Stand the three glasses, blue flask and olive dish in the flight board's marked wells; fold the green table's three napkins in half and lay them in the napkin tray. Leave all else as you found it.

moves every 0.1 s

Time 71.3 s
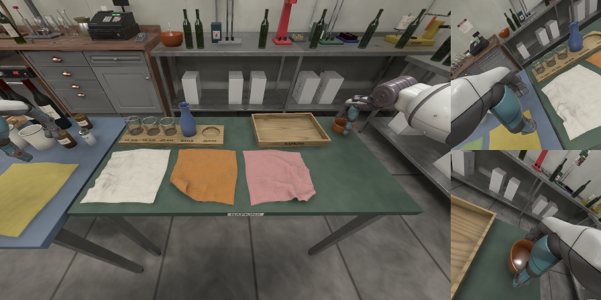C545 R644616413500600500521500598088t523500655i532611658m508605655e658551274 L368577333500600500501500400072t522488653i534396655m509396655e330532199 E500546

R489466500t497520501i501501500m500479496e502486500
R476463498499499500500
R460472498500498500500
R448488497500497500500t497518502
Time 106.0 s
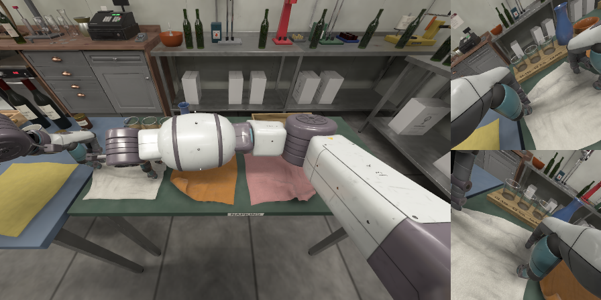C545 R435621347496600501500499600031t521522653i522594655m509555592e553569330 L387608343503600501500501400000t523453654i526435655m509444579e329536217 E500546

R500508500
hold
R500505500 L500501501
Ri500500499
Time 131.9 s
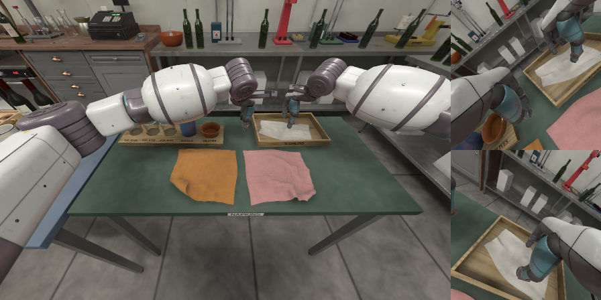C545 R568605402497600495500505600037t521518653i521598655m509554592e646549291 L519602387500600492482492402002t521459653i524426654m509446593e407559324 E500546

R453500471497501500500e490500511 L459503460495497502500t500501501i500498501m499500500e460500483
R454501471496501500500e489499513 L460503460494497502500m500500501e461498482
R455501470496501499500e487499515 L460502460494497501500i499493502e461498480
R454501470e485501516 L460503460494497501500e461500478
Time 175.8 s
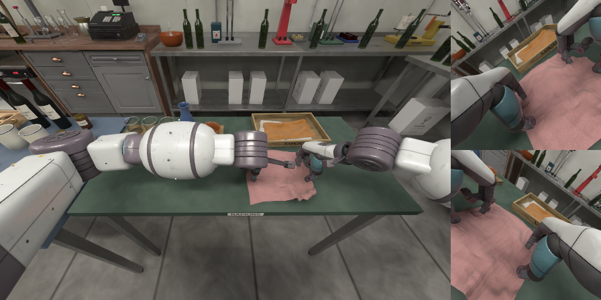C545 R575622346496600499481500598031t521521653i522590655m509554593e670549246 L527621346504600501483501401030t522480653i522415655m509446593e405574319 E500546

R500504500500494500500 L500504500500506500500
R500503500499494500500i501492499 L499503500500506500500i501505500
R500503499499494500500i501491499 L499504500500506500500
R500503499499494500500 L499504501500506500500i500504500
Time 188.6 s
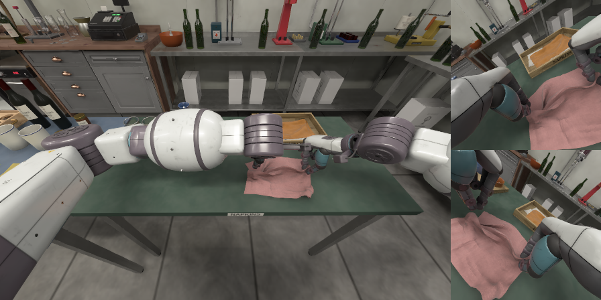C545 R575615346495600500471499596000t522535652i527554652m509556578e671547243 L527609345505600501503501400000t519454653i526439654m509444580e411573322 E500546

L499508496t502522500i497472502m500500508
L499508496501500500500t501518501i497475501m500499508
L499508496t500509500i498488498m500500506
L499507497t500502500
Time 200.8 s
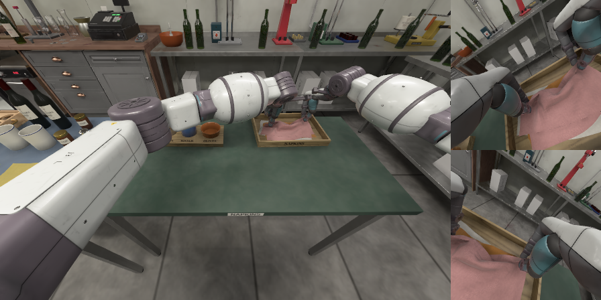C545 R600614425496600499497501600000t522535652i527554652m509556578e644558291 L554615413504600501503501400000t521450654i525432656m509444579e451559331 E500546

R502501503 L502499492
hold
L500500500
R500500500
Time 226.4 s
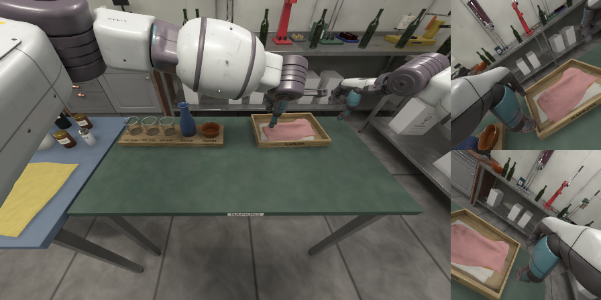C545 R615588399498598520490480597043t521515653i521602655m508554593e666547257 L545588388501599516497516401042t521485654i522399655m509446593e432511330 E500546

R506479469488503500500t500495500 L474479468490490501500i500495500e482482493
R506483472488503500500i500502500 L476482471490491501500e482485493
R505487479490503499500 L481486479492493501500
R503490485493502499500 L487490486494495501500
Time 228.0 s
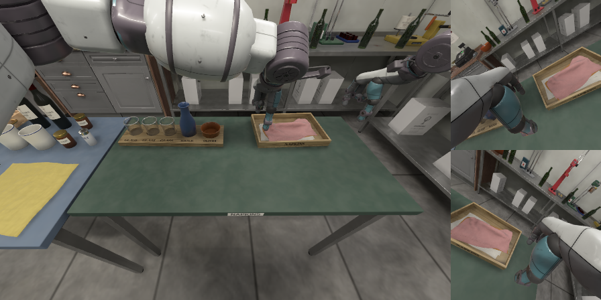C545 R618578383500600500496500600053t521508653i521608655m508554593e668542254 L532578372500600500513500401053t521492654i522392655m509446593e424504326 E500546

done
